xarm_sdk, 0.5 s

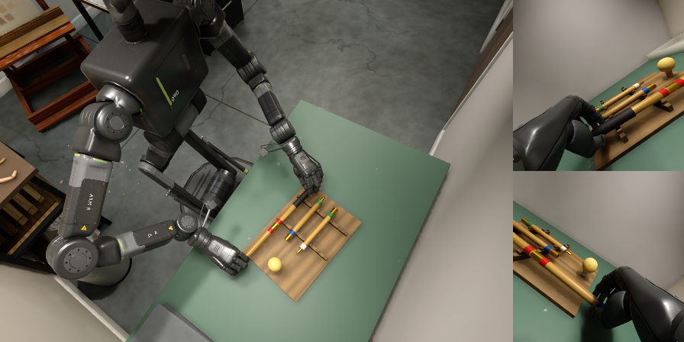R 371 -337 820, 43 2 -90, 89 -17 42, 12, tips 15 31 124, 21 59 124, 4 57 124, -10 50 117, -28 58 109. L 481 -28 826, 36 -38 -85, -78 37 -50, 15, tips 12 -32 124, 22 -63 127, 3 -61 126, -11 -48 116, -28 -55 110. Base. Camera 607 -461 1860, -28 37 -89, 90 42 -11
right.set_servo_cartesian([371.4, -336.6, 819.9, 155.2, -5.3, 81.4])
right.set_gripper_position(108)
right.move_thumb(14.7, 31.2, 124.0)
right.move_index(21.1, 59.4, 124.3)
right.move_middle(4.4, 57.4, 124.4)
right.move_ring(-10.0, 50.0, 117.1)
right.move_little(-27.9, 58.5, 109.0)
left.set_servo_cartesian([480.7, -28.0, 826.2, -149.6, -9.4, -120.9])
left.set_gripper_position(129)
left.move_thumb(12.0, -32.4, 123.6)
left.move_index(21.7, -62.8, 127.0)
left.move_middle(3.3, -61.2, 126.0)
left.move_ring(-11.4, -47.6, 116.4)
left.move_little(-27.8, -55.0, 109.6)
base.move(0.0, 0.0, 0.0)

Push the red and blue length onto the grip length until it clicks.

right.set_servo_cartesian([404.9, -247.7, 835.9, 155.1, -5.0, 82.0])
right.set_gripper_position(0)
right.move_thumb(17.1, 50.7, 117.4)
right.move_index(20.7, 52.3, 121.8)
right.move_middle(4.7, 54.0, 122.9)
right.move_ring(-10.0, 45.5, 115.1)
right.move_little(-27.9, 58.6, 109.0)
left.set_servo_cartesian([511.7, 64.0, 839.6, -149.3, -10.2, -120.2])
left.set_gripper_position(0)
left.move_thumb(18.0, -58.2, 114.0)
left.move_index(20.8, -50.9, 123.6)
left.move_middle(4.1, -50.9, 121.5)
left.move_ring(-12.0, -48.1, 116.3)
left.move_little(-27.7, -54.9, 109.6)
